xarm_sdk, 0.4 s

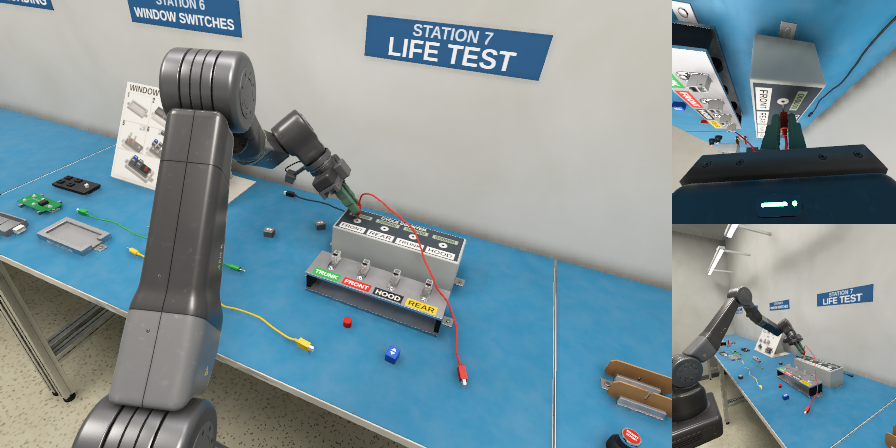R 703 16 983, 16 -62 -77, 97 25 0, 10. Base. Camera -61 -261 1498, 75 32 -57, 42 -91 4
arm.set_servo_cartesian([703.0, 15.6, 982.7, 179.9, 40.0, 104.7])
arm.set_gripper_position(80)
base.move(0.0, 0.0, 0.0)

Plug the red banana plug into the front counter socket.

arm.set_servo_cartesian([702.5, 15.6, 972.9, 179.9, 40.0, 104.7])
arm.set_gripper_position(0)
base.move(-0.1, 0.1, 0.0)
